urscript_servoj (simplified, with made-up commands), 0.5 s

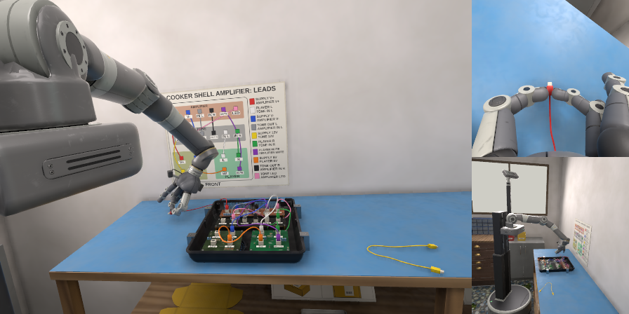R joints -33 90 -33 52 -82 -94 137, 591 318 38, -44 39 -81, 55 83 11, 5, tips 0 -16 158, 30 103 172, 0 12 160, -30 103 172. Torso joints 986. Base. Camera -128 -424 437, 85 50 -19, 49 -87 -8
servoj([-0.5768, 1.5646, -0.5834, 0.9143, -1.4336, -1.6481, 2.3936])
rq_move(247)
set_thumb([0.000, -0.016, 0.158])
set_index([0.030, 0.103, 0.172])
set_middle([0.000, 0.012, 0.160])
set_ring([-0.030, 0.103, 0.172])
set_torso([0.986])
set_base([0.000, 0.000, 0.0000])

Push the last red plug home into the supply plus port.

servoj([-0.5599, 1.3750, -0.5416, 1.3556, -1.2419, -1.5336, 1.8597])
rq_move(255)
set_thumb([0.000, -0.007, 0.153])
set_index([0.030, 0.097, 0.175])
set_middle([0.000, -0.001, 0.152])
set_ring([-0.030, 0.096, 0.175])
set_base([0.000, 0.000, 0.0001])
